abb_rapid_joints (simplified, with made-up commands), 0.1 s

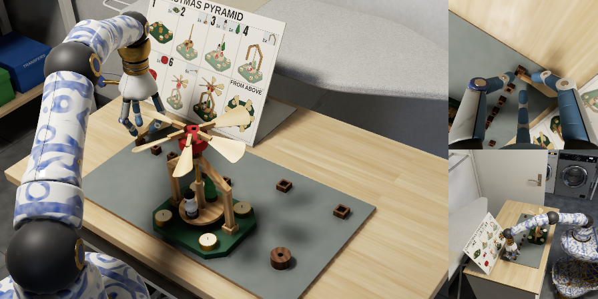R joints -27 61 -13 52 15 74 26, 613 235 60, -10 1 -99, 98 -19 -10, 33, tips 0 -25 147, 21 12 146, -21 12 146. Torso joints 503. Base. Camera -375 -594 959, 67 41 -61, 47 -88 -8
MoveAbsJ [-27.2,60.9,-12.8,51.7,14.6,74.0,26.4], v10, fine, tool0;
g_MoveTo 33.3;
Set_thumb [0.0,-24.9,146.8];
Set_index [21.2,12.3,146.3];
Set_middle [-21.1,12.3,146.2];
Set_torso [502.5];
Set_base [0.0,0.0,0.0];

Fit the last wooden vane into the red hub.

MoveAbsJ [-27.3,62.2,-12.8,52.1,14.8,72.4,27.0], v100, fine, tool0;
Set_thumb [0.0,-25.5,146.9];
Set_index [20.7,11.8,146.2];
Set_middle [-21.2,11.9,146.0];
Set_base [-0.1,-0.2,0.0];
